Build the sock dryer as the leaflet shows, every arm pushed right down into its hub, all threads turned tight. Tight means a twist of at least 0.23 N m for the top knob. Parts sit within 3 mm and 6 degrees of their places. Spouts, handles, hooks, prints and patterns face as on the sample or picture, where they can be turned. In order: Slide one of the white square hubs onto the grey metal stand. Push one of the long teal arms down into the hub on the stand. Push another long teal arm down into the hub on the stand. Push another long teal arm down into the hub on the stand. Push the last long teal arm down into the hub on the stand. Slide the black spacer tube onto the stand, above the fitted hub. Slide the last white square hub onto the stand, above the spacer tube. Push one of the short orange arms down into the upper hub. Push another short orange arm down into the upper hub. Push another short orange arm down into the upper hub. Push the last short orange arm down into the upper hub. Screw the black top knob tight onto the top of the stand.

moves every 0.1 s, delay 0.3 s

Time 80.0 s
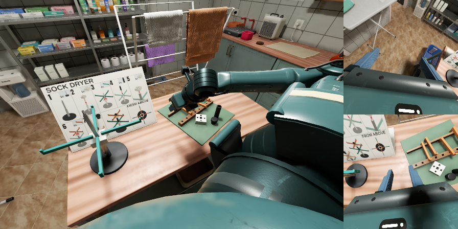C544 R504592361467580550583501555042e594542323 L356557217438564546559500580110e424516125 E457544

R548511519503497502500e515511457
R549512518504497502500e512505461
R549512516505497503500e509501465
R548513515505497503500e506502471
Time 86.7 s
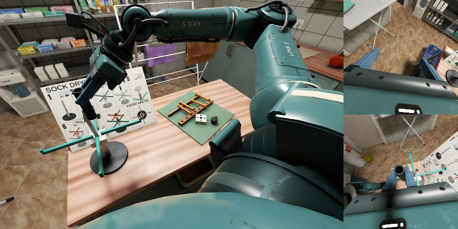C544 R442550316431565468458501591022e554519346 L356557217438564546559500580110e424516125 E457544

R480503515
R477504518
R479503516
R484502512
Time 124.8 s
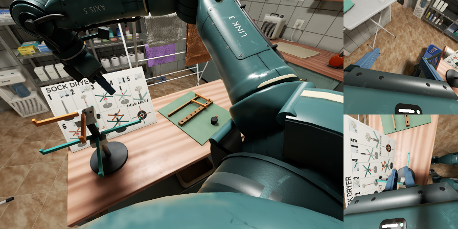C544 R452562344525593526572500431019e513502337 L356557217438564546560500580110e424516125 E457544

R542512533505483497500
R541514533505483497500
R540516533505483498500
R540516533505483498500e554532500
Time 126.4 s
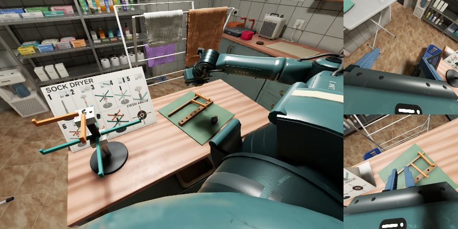C544 R521590403480576562595500530019e593541325 L356557217438564546559500580110e424516125 E457544

R519519520504488502500
R515515518504491501500
R510513514502493501500
R508512511501493501500
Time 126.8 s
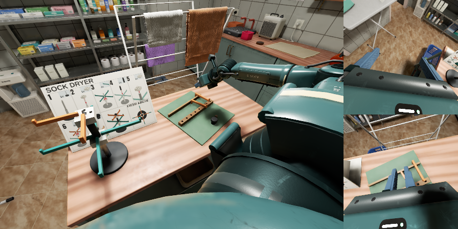C544 R533600415463571560585501552019e595542322 L356557217438564546559500580110e424516125 E457544

R507512511502494501500
R508512511502494501500
R506514512502494501500
R502516512502494501500e480501517 Le500499500
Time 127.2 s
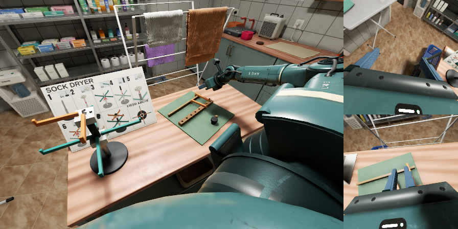C544 R539607422454568557578501562019e592541326 L356557217438564546559500580110e424516125 E457544

R499516511501495501500e480508514
R500512507
hold
R500499500501500500500
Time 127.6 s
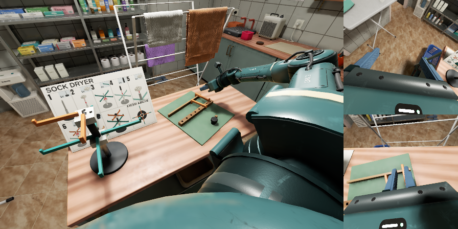C544 R541613427448565555573500569019e585540333 L356557217438564546559500580110e424516125 E457544

hold
hold
R495508504
R489515508500499500500
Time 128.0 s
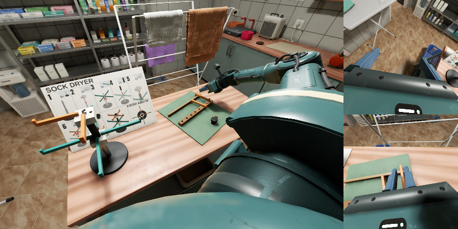C544 R541616429446565554571500571019e581541335 L356557217438564546559500580110e424516125 E457544

R488518509
R491517508
R493515507
R494512505
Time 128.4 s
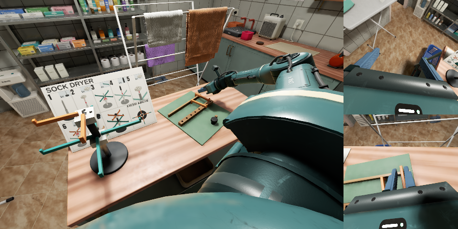C544 R539619430446564554570500571019e577543338 L356557217438564546559500580110e424516125 E457544

R496507503
hold
hold
R501500500500500500481
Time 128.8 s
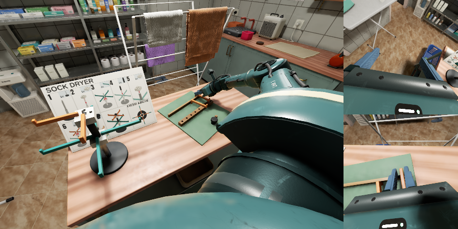C544 R535626433445564554570500571019e570549341 L356557217438564546559500580110e424516125 E457544

hold
hold
hold
hold
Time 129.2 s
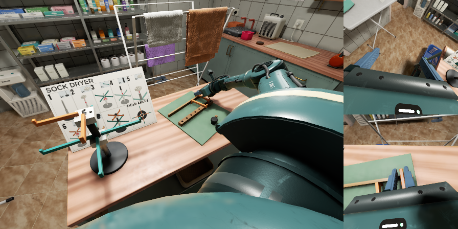C544 R535626434445564554570500571014e569550341 L356557217438564546559500580110e424516125 E457544

hold
R500488500
R498476498500499500500
R487473486500495500500
R474476473499491500500
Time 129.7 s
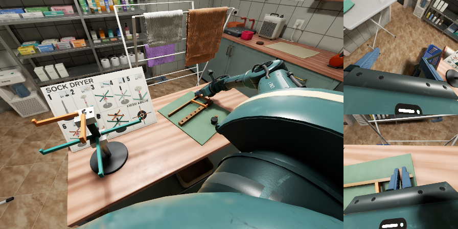C544 R535626433445565553570500571008e569550341 L356557217438564546559500580110e424516125 E457544

R467479465499489501500
R464480461500488501500
R463481460500487500500
R463480460500486500500
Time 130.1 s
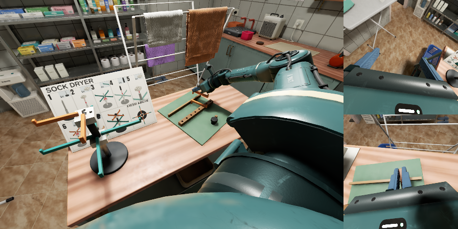C544 R527614426441565548564500577008e577542338 L356557217438564546559500580110e424516125 E457544

R464481460499486500500
R463480460499487500500
R463479460500487500500
R463479460500487501500
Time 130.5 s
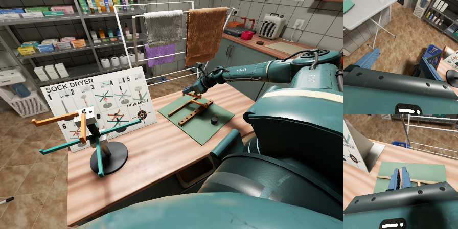C544 R512606408433564536547500588008e586539332 L356557217438564546559500580110e424516125 E457544

R464479460499487501500
R465479461499487500500
R465478461500486500500
R465478461500487500500
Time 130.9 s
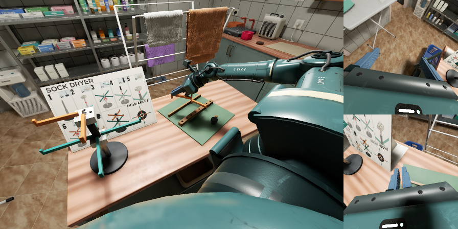C544 R496597390427564523530500596008e589539329 L356557217438564546559500580110e424516125 E457544

R465478461500487500500
R465477461500487501500
R464476461499487501500
R466477461499487500500
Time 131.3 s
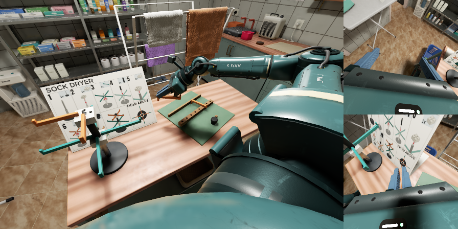C544 R480587373424565508510500599008e587538331 L356557217438564546559500580110e424516125 E457544

R466477461500487500500
R466477462500487501500e476486514
R466476462500487501500e472483514
R466476462500487500500
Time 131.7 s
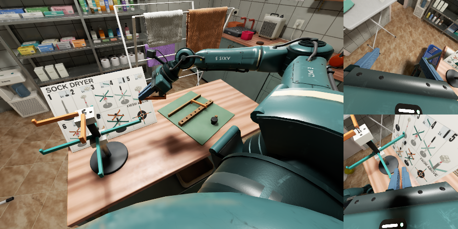C544 R465577356424565492490501600008e580535336 L356557217438564546559500580110e424516125 E457544

R466476461500487500500
R467478464500488500500
R472484470500490500500
R479491477500493501500
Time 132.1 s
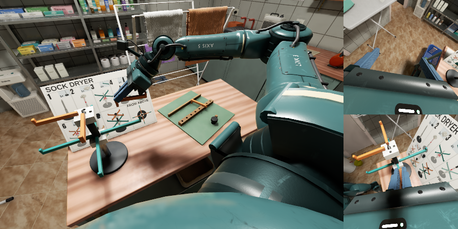C544 R450566338427564477471500596008e567527343 L356557217438564546559500580110e424516125 E457544

R489496488499496501500
R497499497
hold
R500500500
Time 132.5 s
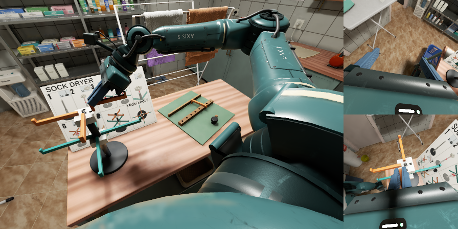C544 R440560326430564468458500591008e554523347 L356557217438564546559500580110e424516125 E457544

R499500500
R497501502501498500500
R495503505500497500500
R493504506500496500500
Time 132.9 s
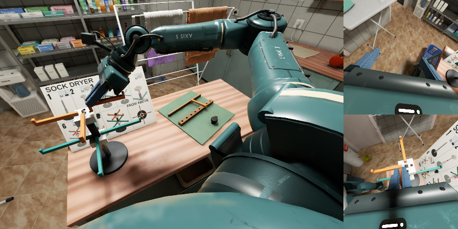C544 R439560326431564467457501590008e553523347 L356557217438564546559500580110e424516125 E457544

R492504506500496500500
R495503505
R497504503500499500500
R499506501
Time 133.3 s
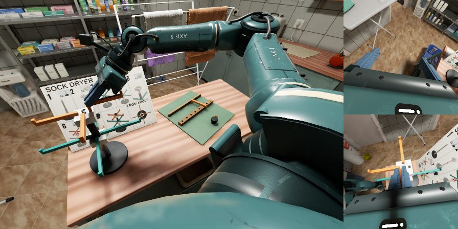C544 R437561328432564464453500588008e550524348 L356557217438564546559500580110e424516125 E457544

R500509500
R500510500500504500500
R500510500500507499500e503494499
R500509500500505499500
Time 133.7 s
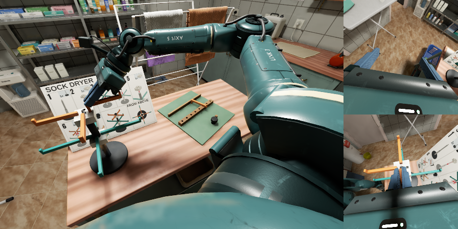C544 R435563329433564463452500587008e548525348 L356557217438564546559500580110e424516125 E457544

hold
hold
hold
R500511499
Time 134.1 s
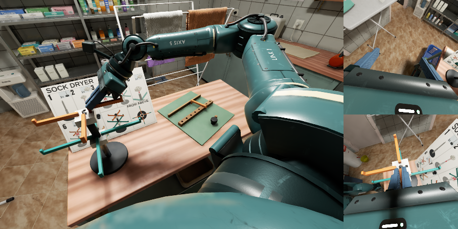C544 R435565330430563467458500591008e549525348 L356557217438564546559500580110e423516125 E457544

R499516499500500497500
R499520499
R499521499500499496500
R499521499
R499521498
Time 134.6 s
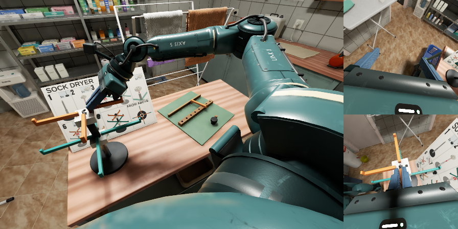C544 R435566330429563467458500591008e549525348 L356557217438564546559500580110e423516125 E457544

R499522498500499495500
hold
hold
R499511499501500495500
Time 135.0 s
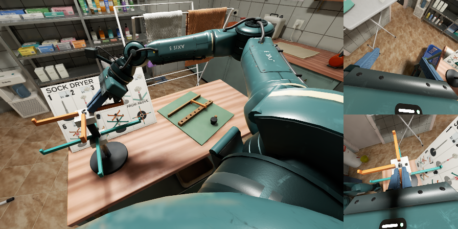C544 R435569330429562467457500590008e548527349 L356557217438564546559500580110e423516126 E457544

R499501500501501496500
R499498500
R499496500501500499500
R500495500
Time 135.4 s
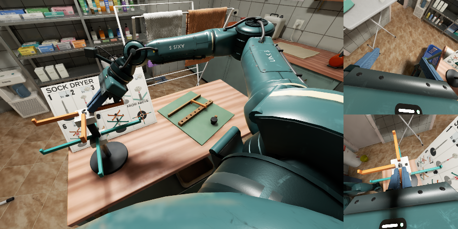C544 R435568330430564467458500591008e549526349 L356558217438564546559500580110e424516125 E457544

hold
R500499500
hold
R500501500
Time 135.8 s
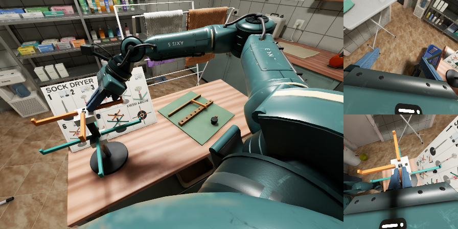C544 R435567329431565468458500591008e548525348 L356557217438564546559500580110e424516125 E457544

R500505500
R500508500
R500504500
R500501500500500500511
R500500500
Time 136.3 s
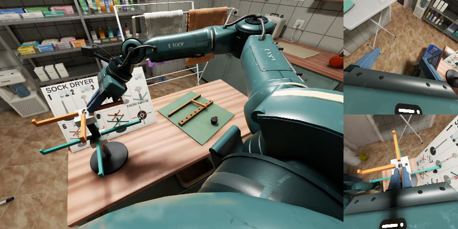C544 R435568329431565468458500591008e548525348 L356557217438564546559500580110e424516125 E457544

hold
hold
hold
hold
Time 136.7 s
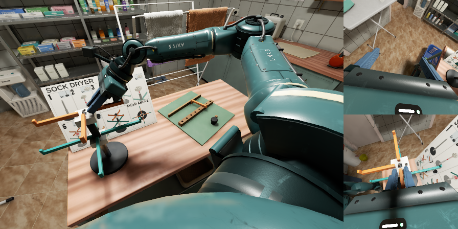C544 R435568329431565468458500591019e548525348 L356557217438564546559500580110e424516125 E457544

R508489504500501499500
R518478509500502499500
R529474517501506497500
R536477525502511493500e532489489
R540488531503514491500e532493488
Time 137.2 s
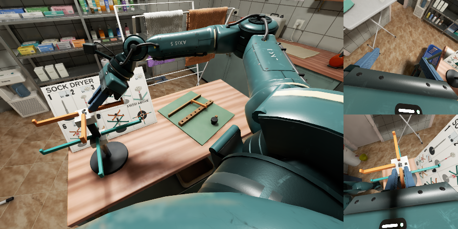C544 R438565330431565469459500591019e550525348 L356558217438564546559500580110e424516125 E457544

R542500534503515491500e531502488
R542510536502514491500e529508489
R541516536501513491500e524510490
R540520536501513491500
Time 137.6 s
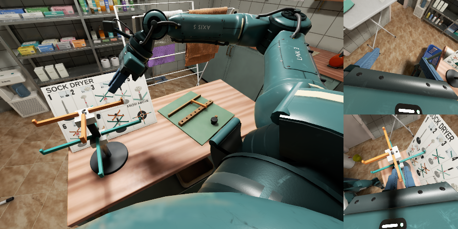C544 R454558342434573483475499597019e563522344 L356558217438564546559500580110e424516125 E457544

R539522535501513492500
R537523534500512493500
R537525535500512493500
R537526534500512493500
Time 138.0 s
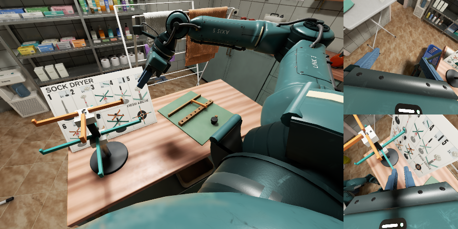C544 R472564358442581497495500600019e575526339 L356557217438564546559500580110e424516125 E457544

R537527533499512493500
R536527532499511493500
R536527532499511493500
R536528532499511494500
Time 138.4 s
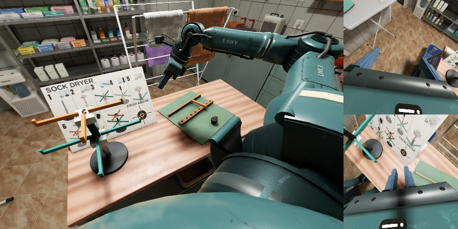C544 R488575373450587507513500599019e581532335 L356557217438564546559500580110e424516125 E457544

R535528531499511494500
R535529531499511494500
R536529531498512495500
R535530531498512495500
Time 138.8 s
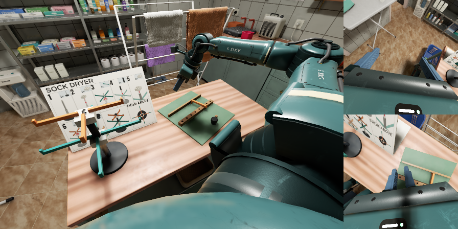C544 R504588387460591512530500595019e584535333 L356557217438564546559500580110e424516125 E457544

R534531531498511495500
R532532531498511495500
R530531528498511495500
R522529522499510496500
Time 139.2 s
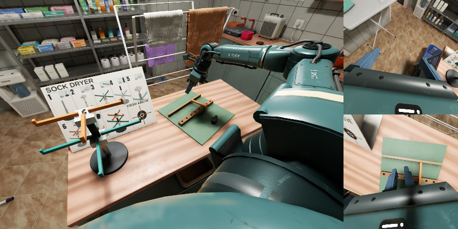C544 R519601401470594515546500589019e582536335 L356557217438564546559500580110e424516125 E457544

R512523515499508497500
R505513508
hold
hold
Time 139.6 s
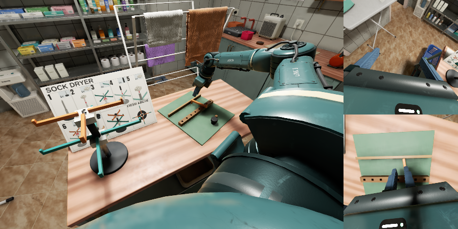C544 R530614412478596516559500581019e575537339 L356557217438564546559500580110e424516125 E457544

hold
R498509502499501499500
R497518504499502498500
R496521505499502498500
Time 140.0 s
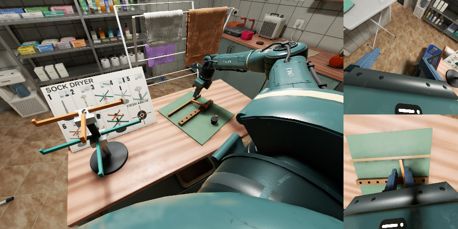C544 R531616413480597516561500579019e573538341 L356557217438564546559500580110e424516125 E457544

R496519504
R496516503
R497513503
R498507502
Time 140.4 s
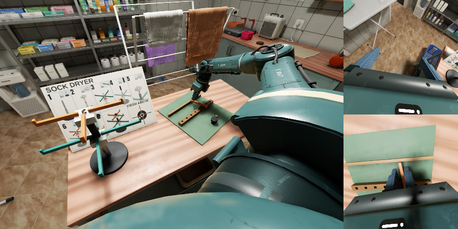C544 R529624415482597515563500578019e568540343 L356557217438564546559500580110e424516125 E457544

R499502501
hold
R501500500500501500481
hold
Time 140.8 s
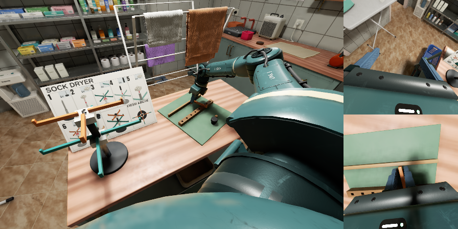C544 R528628416482597515563500578019e564542345 L356557217438564546559500580110e424516125 E457544

R500500500500500500500
hold
hold
hold
